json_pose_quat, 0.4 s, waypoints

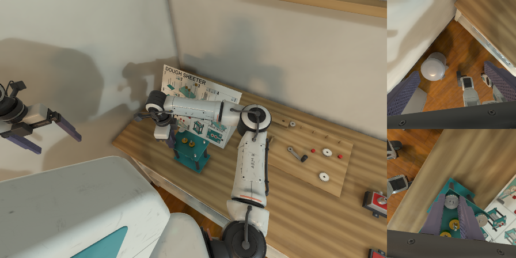R 479 -146 174, 0 0 -100, 92 -40 0, 25. L 509 222 348, 0 0 -100, 0 -100 0, 128. Base. Camera 44 -180 890, 54 -8 -84, -30 -95 -10
{"right": {"position": [0.479, -0.146, 0.174], "rotation": [0.000, 0.837, 0.547, 0.002], "gripper": 0.025}, "left": {"position": [0.509, 0.222, 0.348], "rotation": [0.000, 1.000, 0.000, 0.000], "gripper": 0.128}, "base": [0.000, 0.000, 0.000]}

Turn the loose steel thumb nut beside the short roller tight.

{"right": {"rotation": [0.001, 0.986, 0.167, 0.001], "gripper": 0.000}}
